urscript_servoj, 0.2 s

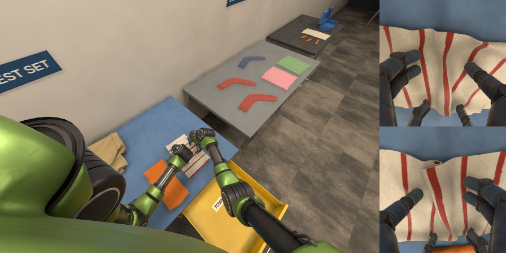R joints -35 25 57 27 -50 145, 528 152 830, -10 4 -99, -49 -87 1, 54, tips 0 -36 145, 12 36 146, -12 36 146. L joints -13 -13 105 -36 -75 -101, 424 201 832, 9 -8 -99, 51 86 -2, 60, tips 0 39 146, 12 -38 147, -12 -38 146. Torso joints 718. Base. Head 20 55. Camera 101 26 1713, 54 20 -82, 34 -94 0
servoj([-0.6079, 0.4351, 1.0033, 0.4640, -0.8811, 2.5380]) # right
rq_move(145) # right
set_thumb([0.000, -0.036, 0.145]) # right
set_index([0.012, 0.036, 0.146]) # right
set_middle([-0.012, 0.036, 0.146]) # right
servoj([-0.2224, -0.2324, 1.8253, -0.6314, -1.3067, -1.7664]) # left
rq_move(135) # left
set_thumb([0.000, 0.039, 0.146]) # left
set_index([0.012, -0.038, 0.147]) # left
set_middle([-0.012, -0.038, 0.146]) # left
set_torso([0.718])
set_base([0.000, 0.000, 0.0000])
set_head([0.3490, 0.9590])

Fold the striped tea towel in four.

servoj([-0.6058, 0.4487, 0.9668, 0.4857, -0.8672, 2.4990]) # right
rq_move(151) # right
set_thumb([0.000, -0.036, 0.146]) # right
set_index([0.012, 0.036, 0.147]) # right
set_middle([-0.012, 0.036, 0.147]) # right
rq_move(134) # left
set_index([0.012, -0.037, 0.147]) # left
set_base([0.000, 0.000, -0.0002])
